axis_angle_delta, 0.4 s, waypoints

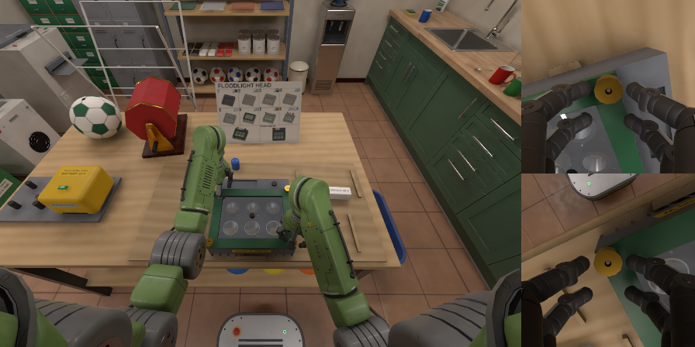R 371 -111 125, 0 0 -100, 39 92 0, 35, tips 18 -25 147, 18 25 147, -18 25 147, -18 -25 146. L 557 147 125, 0 0 -100, 95 -32 0, 34, tips 18 25 147, 18 -25 147, -18 -25 147, -18 25 146. Base. Head 0 52. Camera 109 0 790, 62 0 -79, 0 -100 0

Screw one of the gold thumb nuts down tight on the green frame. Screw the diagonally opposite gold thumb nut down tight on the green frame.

right position: -0.3 1.7 0.0; rotation: 0.01 0.00 1.00 55.7; gripper: 3.4; thumb: 0.0 0.0 0.0; index: 0.0 0.0 0.0; middle: 0.0 -0.1 -0.1; ring: 0.0 0.0 0.0
left position: 1.7 0.3 0.0; rotation: 0.00 0.00 1.00 55.8; thumb: 0.0 0.1 0.0; index: 0.0 0.0 0.0; middle: 0.0 0.1 -0.1; ring: 0.0 0.0 0.1
base: 0.0 0.0 0.0
